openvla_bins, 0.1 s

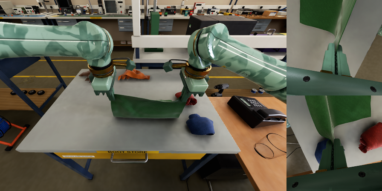R 158 10 428, 0 65 76, -1 -76 65, 2. L -122 4 426, -1 64 77, 0 77 -64, 2. Base. Head 0 43. Camera 1269, 0 -73 -68

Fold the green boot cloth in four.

128 137 128 125 128 128 1 128 137 128 123 128 128 0 128 128 128 128 128
